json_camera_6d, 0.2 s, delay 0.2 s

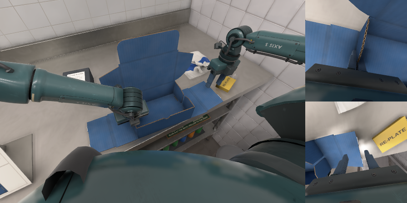R 271 -80 632, -8 65 75, 92 -24 31, 50. L -85 70 575, -13 34 93, 92 -31 24, 2. Base. Head -24 51. Camera 509, 0 -63 -78
{"right": {"position": [0.271, -0.080, 0.632], "rotation": [-0.381, -0.718, 0.583, 0.921, -0.238, 0.310], "gripper": 0.050}, "left": {"position": [-0.085, 0.070, 0.575], "rotation": [-0.368, -0.888, 0.276, 0.920, -0.306, 0.244], "gripper": 0.002}, "base": [0.000, 0.000, 0.000], "head": [-0.422, 0.893]}

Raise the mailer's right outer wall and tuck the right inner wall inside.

{"right": {"position": [0.269, -0.076, 0.637], "rotation": [-0.381, -0.721, 0.579, 0.920, -0.235, 0.313], "gripper": 0.053}, "left": {"position": [-0.086, 0.076, 0.582], "rotation": [-0.367, -0.889, 0.273, 0.920, -0.303, 0.250], "gripper": 0.000}, "base": [0.000, 0.000, 0.000], "head": [-0.422, 0.893]}
